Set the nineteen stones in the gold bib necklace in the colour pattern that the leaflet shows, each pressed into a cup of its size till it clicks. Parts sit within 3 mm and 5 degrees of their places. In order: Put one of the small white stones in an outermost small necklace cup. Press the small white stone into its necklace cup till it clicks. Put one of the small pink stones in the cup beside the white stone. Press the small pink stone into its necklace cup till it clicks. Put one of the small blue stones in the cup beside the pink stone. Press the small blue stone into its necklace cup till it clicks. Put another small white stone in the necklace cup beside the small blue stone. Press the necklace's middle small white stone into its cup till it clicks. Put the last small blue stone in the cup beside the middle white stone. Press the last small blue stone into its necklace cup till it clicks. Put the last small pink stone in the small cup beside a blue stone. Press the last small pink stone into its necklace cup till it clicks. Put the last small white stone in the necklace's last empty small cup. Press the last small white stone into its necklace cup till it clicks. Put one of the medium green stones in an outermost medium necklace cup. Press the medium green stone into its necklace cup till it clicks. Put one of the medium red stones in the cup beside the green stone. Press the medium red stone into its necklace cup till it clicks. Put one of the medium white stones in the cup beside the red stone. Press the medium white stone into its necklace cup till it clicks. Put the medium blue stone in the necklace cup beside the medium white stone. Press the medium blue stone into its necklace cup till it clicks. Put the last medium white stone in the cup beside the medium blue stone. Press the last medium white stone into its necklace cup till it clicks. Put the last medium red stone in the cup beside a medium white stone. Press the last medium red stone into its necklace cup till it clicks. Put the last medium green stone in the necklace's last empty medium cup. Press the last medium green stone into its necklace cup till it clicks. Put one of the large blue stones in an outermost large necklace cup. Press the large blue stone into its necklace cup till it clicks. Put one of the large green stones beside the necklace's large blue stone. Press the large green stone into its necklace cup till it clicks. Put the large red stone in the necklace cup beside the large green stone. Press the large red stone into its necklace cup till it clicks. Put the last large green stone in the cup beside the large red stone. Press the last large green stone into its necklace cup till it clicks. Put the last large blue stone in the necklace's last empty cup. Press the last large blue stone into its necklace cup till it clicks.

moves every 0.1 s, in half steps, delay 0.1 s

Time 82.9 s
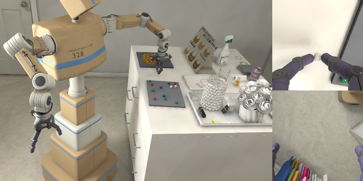C534 R423721462500600500562500579126t500426646i500574647e391626504 L571750697500600499534499406011t500514646i500486646e528660725

L506496605503480499500
L507498608502480501500
L506498603500480500500
L506498605501482498500
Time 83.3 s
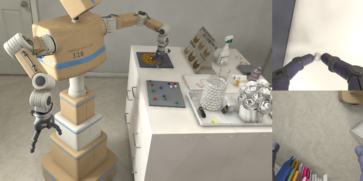C534 R423721462500600500562500579126t500426646i500574647e391626503 L572750722499600499550500413011t500514646i500486646e524661730

L506498605503484499500
L506502595503486499500
L504506580501488498500
L503512557501492498500
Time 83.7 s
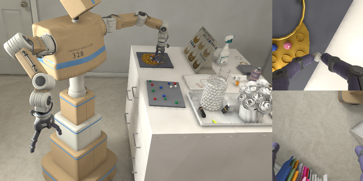C534 R423721462500600500562500579126t500426646i500574647e391626504 L574752743499600499559500419011t500514646i500486646e526662728

L501518537e520514477
L501518520503500499500e511506483
Le507502493
L497500501
